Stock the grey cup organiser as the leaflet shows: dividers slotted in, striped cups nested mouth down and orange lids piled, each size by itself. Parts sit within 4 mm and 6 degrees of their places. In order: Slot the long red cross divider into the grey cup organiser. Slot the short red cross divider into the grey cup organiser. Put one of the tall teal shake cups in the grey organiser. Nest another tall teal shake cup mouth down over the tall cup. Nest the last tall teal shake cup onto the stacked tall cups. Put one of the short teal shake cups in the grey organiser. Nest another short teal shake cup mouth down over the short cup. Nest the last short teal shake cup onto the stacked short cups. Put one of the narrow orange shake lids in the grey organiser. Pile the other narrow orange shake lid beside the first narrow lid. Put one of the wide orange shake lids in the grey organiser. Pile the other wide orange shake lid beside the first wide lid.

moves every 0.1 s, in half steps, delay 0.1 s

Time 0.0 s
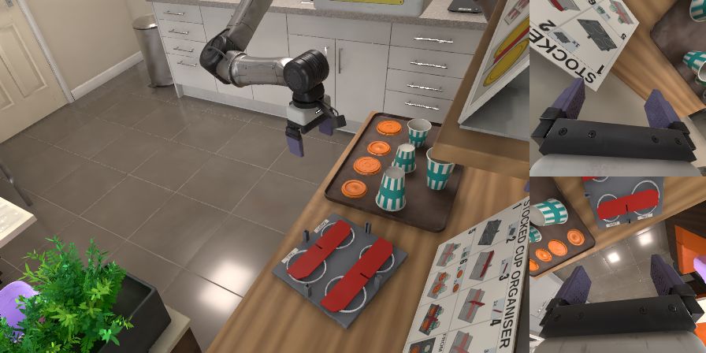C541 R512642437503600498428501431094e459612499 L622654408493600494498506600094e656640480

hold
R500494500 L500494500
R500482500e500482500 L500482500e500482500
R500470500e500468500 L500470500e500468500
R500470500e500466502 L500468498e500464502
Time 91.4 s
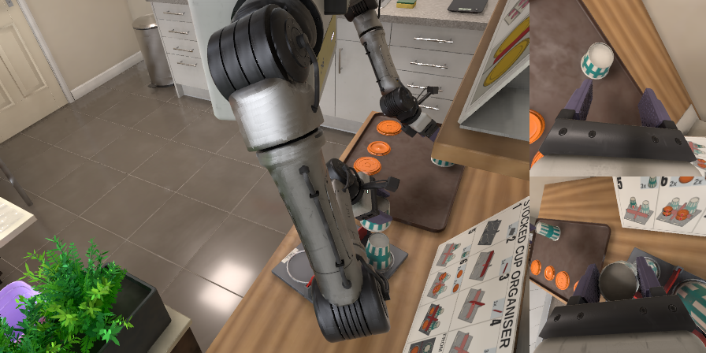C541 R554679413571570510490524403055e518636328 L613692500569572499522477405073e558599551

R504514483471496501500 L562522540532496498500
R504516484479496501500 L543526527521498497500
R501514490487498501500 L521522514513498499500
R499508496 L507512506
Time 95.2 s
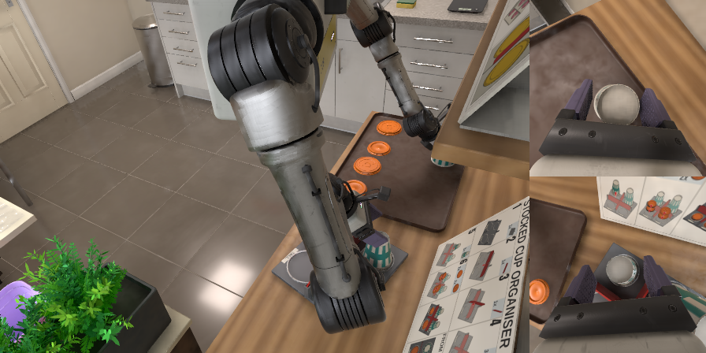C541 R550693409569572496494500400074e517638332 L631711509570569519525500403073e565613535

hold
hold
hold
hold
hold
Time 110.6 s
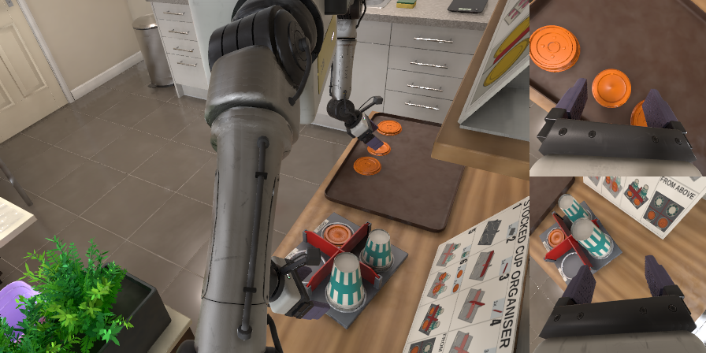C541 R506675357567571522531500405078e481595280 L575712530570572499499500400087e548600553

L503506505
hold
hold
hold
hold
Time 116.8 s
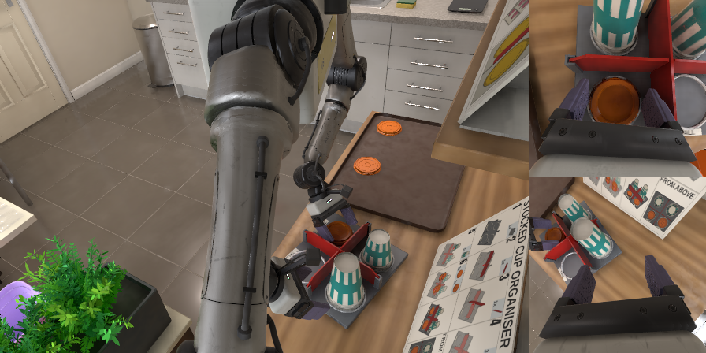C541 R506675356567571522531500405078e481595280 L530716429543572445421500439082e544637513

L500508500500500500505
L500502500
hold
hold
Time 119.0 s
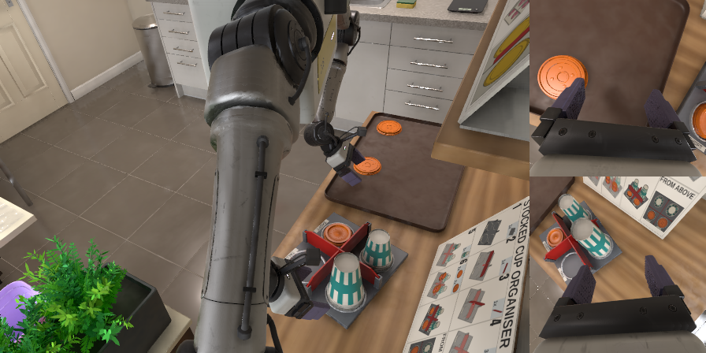C541 R506675356567571522531500405078e481595280 L552709486566573483476499403094e544614544

L539510597502468500500
L530516569500476502500
L518520542500486500500
L508516518500494500500
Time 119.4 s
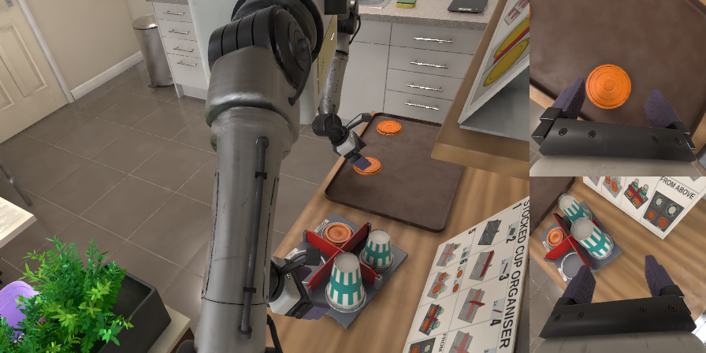C541 R506675357567571522531500405078e481595280 L560711506567574498497500400094e544609549

hold
hold
hold
L503516497
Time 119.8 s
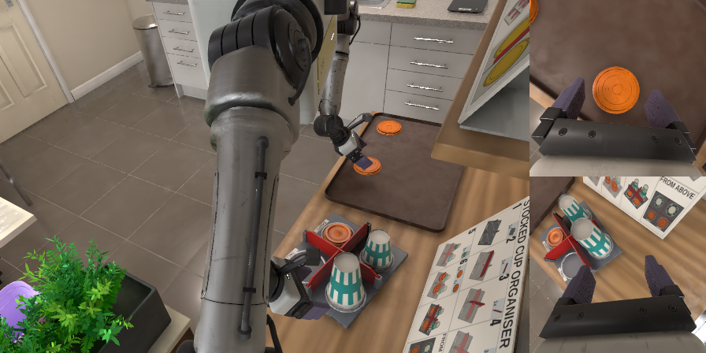C541 R506675356567571522531500405078e481595280 L561713508567574500500500400094e544610548

L505530495
L507532496
L508524500
L512518501
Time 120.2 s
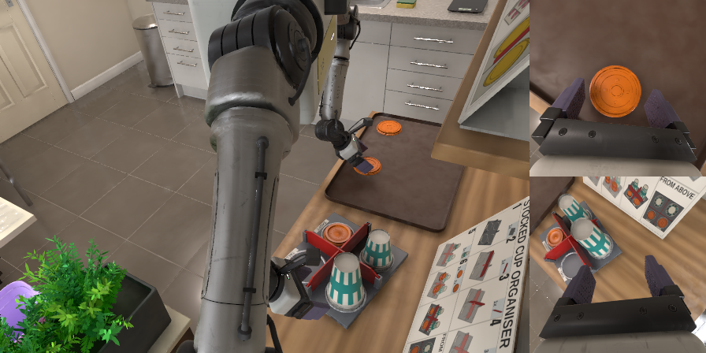C541 R506675356567571522531500405078e481595280 L562718508567574500500500400094e544613546

L516512500502498500500
L521506499
L521504499
hold
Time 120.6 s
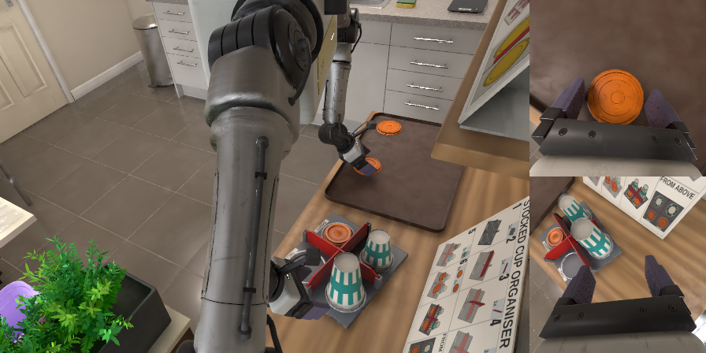C541 R506675356567571522531500405078e481595280 L565721508567574501501500400094e545614544

L504500499
hold
L500498500500500500493
hold
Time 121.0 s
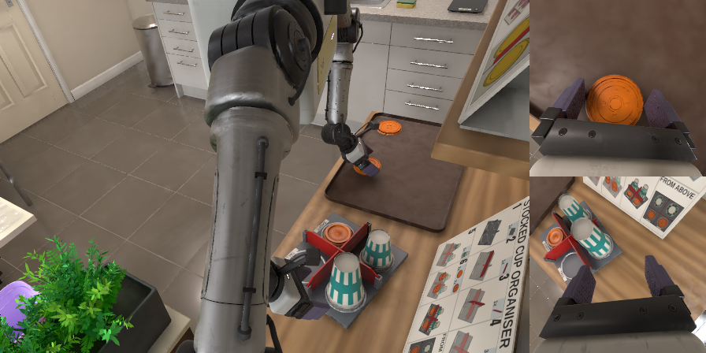C541 R506675356567571522531500405078e481595280 L567721508567574501501501400094e545614544

hold
hold
hold
hold
L499478498500502500500
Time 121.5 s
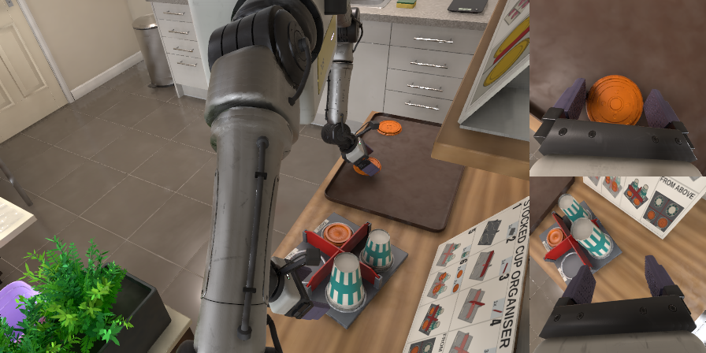C541 R506675356567571522531500405078e481595280 L567721508567574501501501400091e545614544

L492454490
L476444463500508500500
L460450430498514500500e503494505
L446460406498520500500
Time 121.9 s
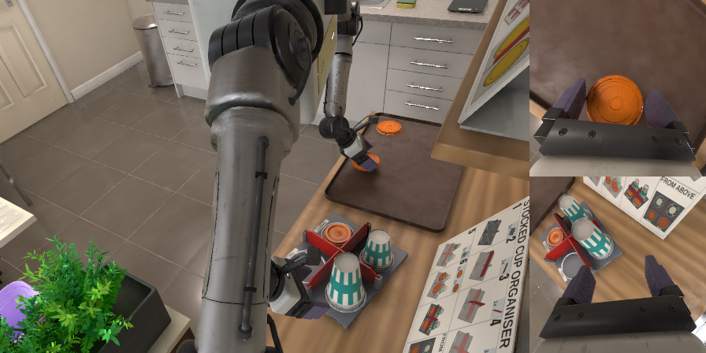C541 R506675357567571522531500405078e481595280 L564712503567574498497501400091e545610547

L443470399500520500500
L441478398500520500500
L441484398500520500500
L441486398500520500500
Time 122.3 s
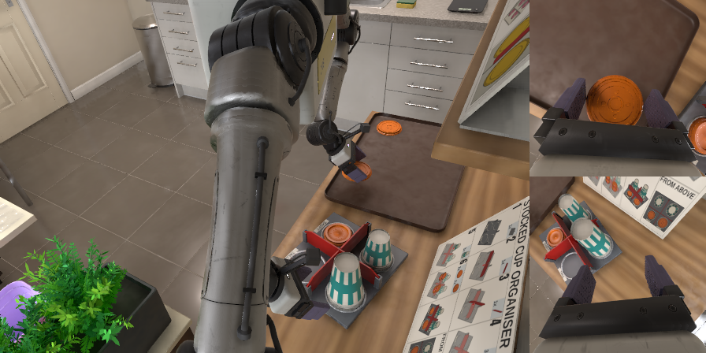C541 R506675356567571522531500405078e481595280 L552706482566574489483500401091e544615544

L439488398498522500500e487546453
L439488398498522500500e488546450
L441488400500520500500e485546447
L441486398500520500500
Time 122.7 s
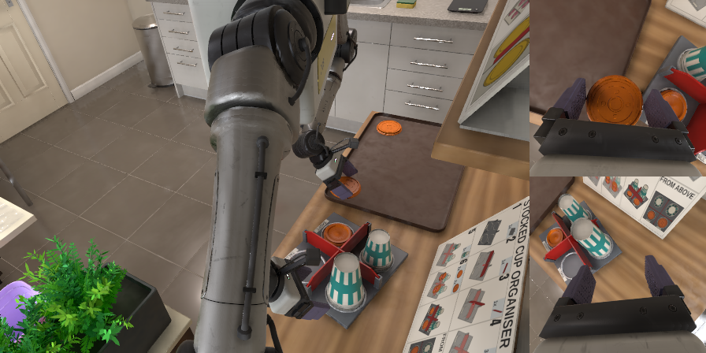C541 R506675356567571522531500405078e481595280 L540704461564574479468500405091e541625535

L439486398500520500500
L441488398500520500500
L439488400500522502500
L441486400500522502500e479538429
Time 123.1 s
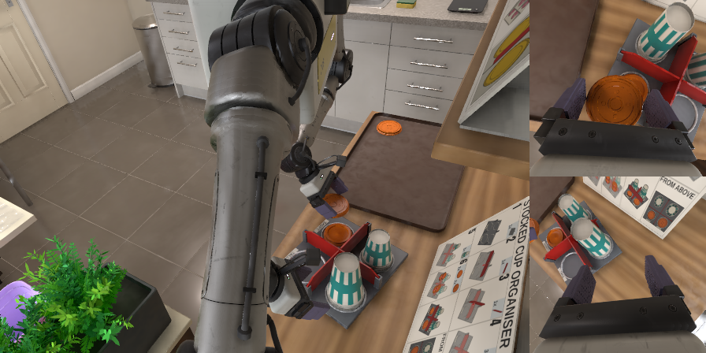C541 R506675356567571522531500405078e481595280 L528701440560574470455501411091e536634522

L441486400500520500500e480536425
L441488398498520500500e475534421
L439490400500520500500e471528420
L442500405500520500500e471524418
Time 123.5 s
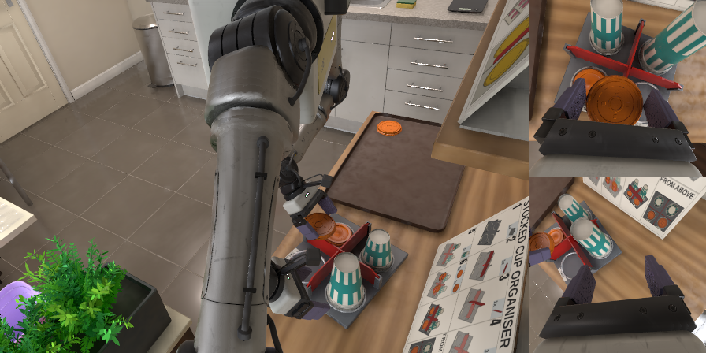C541 R506675356567571522531500405078e481595280 L515698419555574461442500419091e531642507

L448516413500518502500e473520421
L465540444500512502500e480514441
L483558477
L496562499500502500500
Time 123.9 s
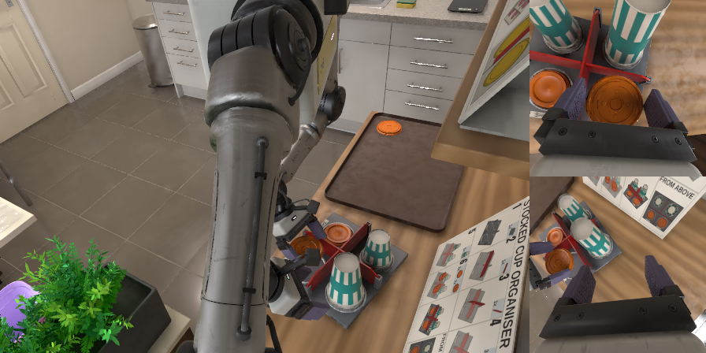C541 R505675356567571522531500405078e481595280 L506703404551574456434500425091e525646491

L500552502
L500528500
L500510500
hold
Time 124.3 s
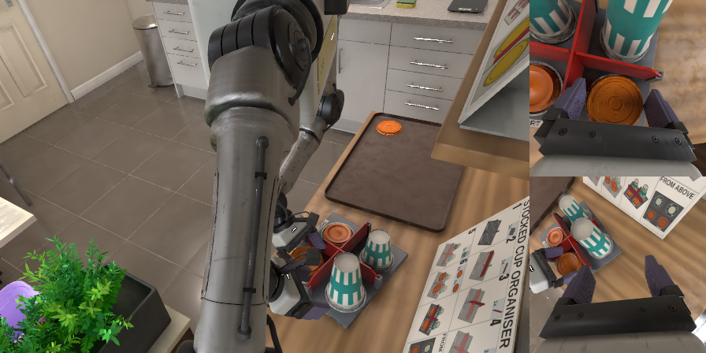C541 R506675356567571522531500405078e481595280 L506712404550574455433500425091e524646488

hold
L502510500
L502522500
L502524500
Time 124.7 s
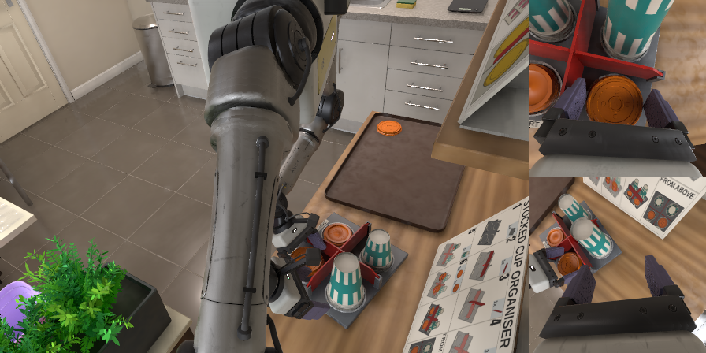C541 R506675356567571522531500405078e481595280 L506714404550574456434500425091e524646487

L500518500
L500514500
L500512500500500500510
L500508500
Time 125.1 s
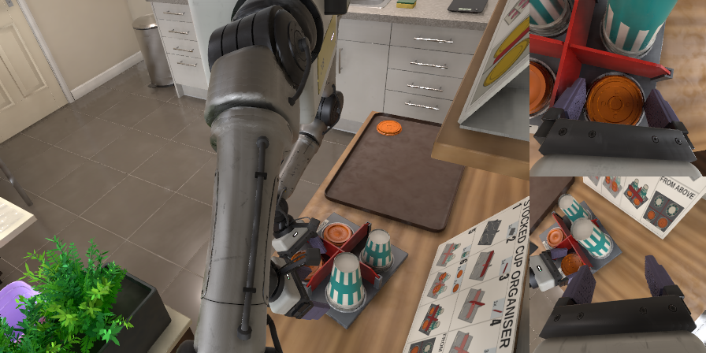C541 R506675356567571522531500405078e481595280 L506717404550574455434500425091e523647486

L500504500
hold
hold
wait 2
L497478503
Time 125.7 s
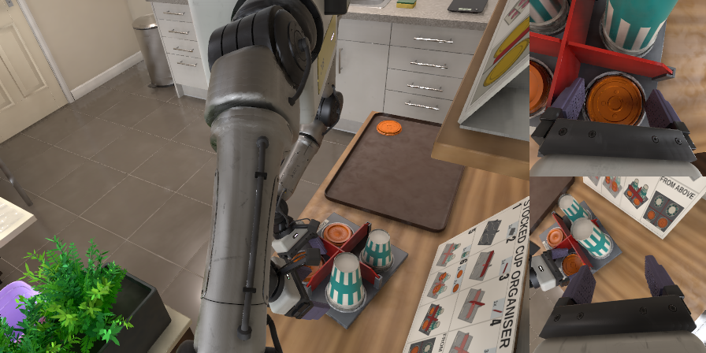C541 R506675356567571522531500405078e481595280 L506718404550574455434500425094e523647485

L494452509
L494424515
L500408523500498500500e516492543
L519418546500494500500e526488560
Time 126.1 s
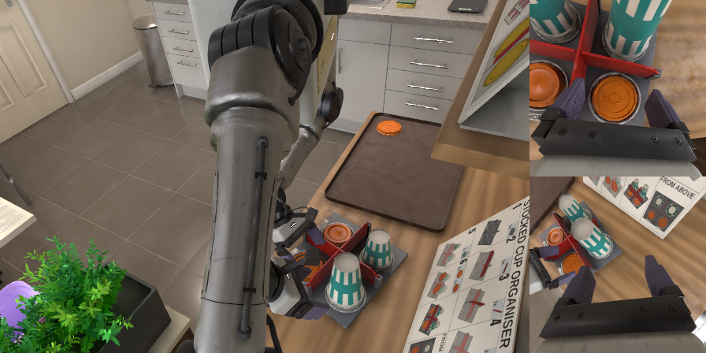C541 R505675356567571522531500405078e481595280 L505704407550574456434500425094e525646493

L541444574500490498500e532482576
L554474594500488498500e534474585
L557492599499486498500e535468583
L557504599499486498500e535464581
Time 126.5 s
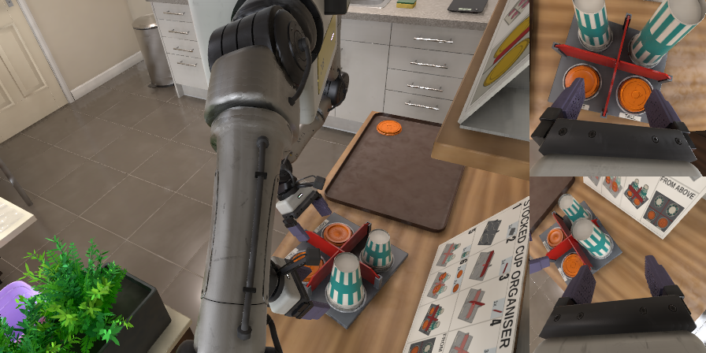C541 R506675357567571522531500405078e481595280 L513697421553574459439500421094e530642505

L557508599499486498500
L559508600500486498500
L557506599500486498500
L557506599499486498500
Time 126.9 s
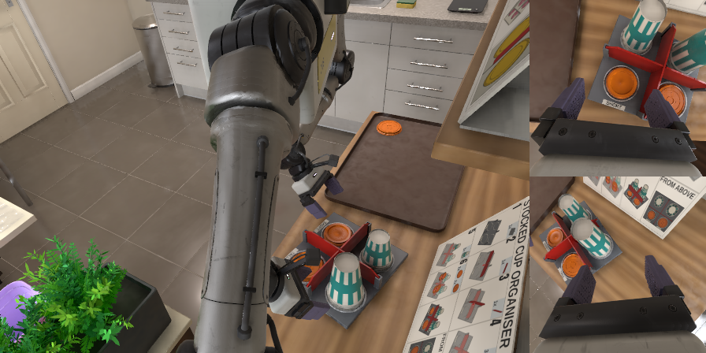C541 R506675356567571522531500405078e481595280 L525698442558573464447500415094e536634521

L555506599499486498500e529450563
L557506599500486498500
L557506599500486498500
L555508599500486498500
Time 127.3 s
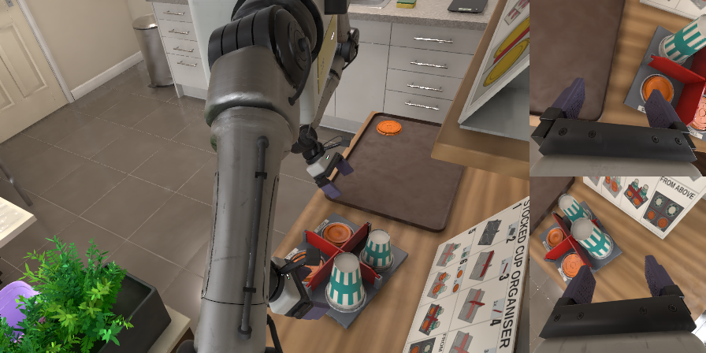C541 R506675356567571522531500405078e481595280 L537699463562572470456501410094e542624535

L555508599500488498500
L557506599499488498500
L557506599499486498500e519448538
L555506599500486498500
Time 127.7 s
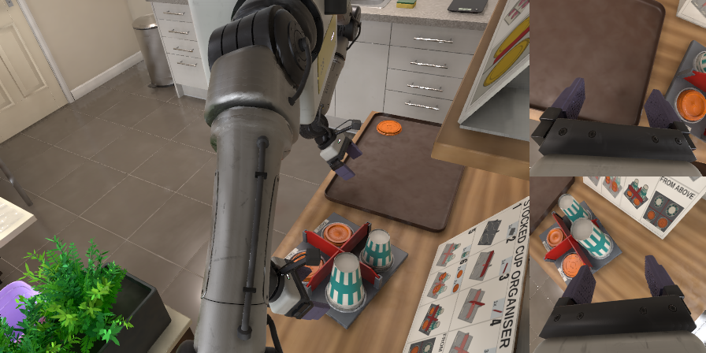C541 R506675356567571522531500405078e481595280 L548701483565571475464500407094e545612546

L555508599500486498500
L555506601500486498500
L557506601500486498500
L557506599500486500500
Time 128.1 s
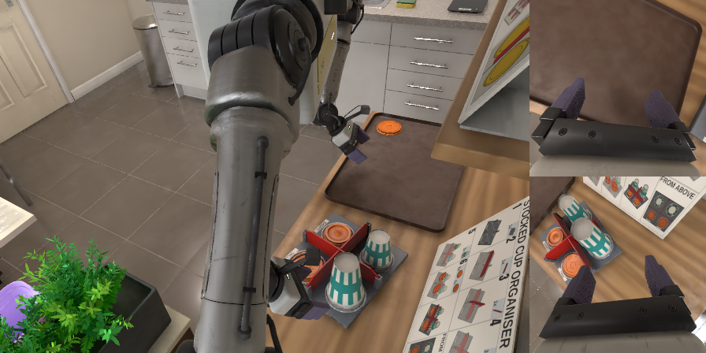C541 R506675356567571522531500405078e481595280 L560702504569571482474501403094e547603552

L557506599500486500500
L555506601500488498500
L555506601499488498500e512476509
L553508598499486498500
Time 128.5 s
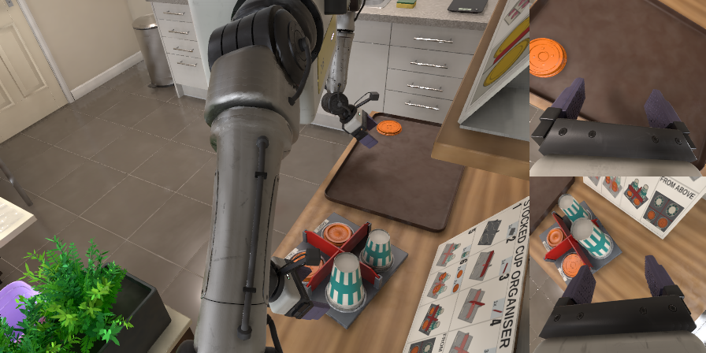C541 R506675356567571522531500405078e481595280 L571703525571570488483501401094e549595556

L556508597500486498500
L553510598500486500500
L555512599500486500500
L553522594500488498500
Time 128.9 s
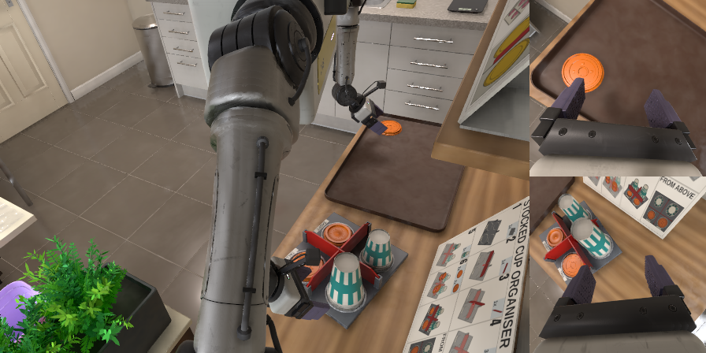C541 R506675357567571522531500405078e481595280 L584706548572569496494500400094e550592557

L547530584500488498500
L531536557
L517534531500494500500
L506522510
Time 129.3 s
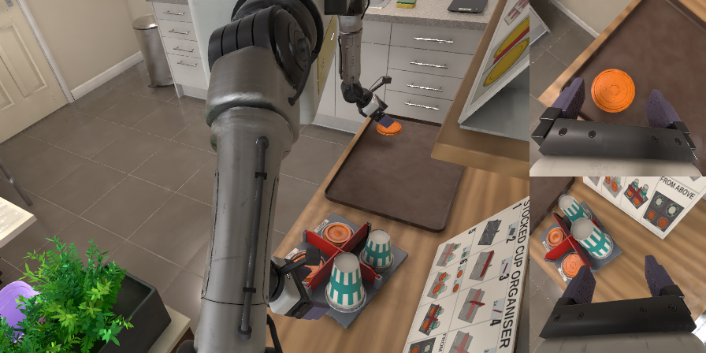C541 R506675357567571522531500405078e481595280 L591711561573568499499500400094e551597554

hold
L500500500502500500500
hold
hold
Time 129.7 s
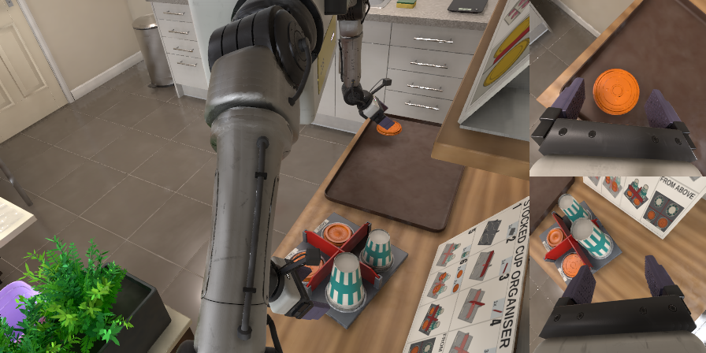C541 R506675356567571522531500405078e481595280 L591713561573569500500500400094e551601553

L502516499
L505530497
L506534493
L507526496
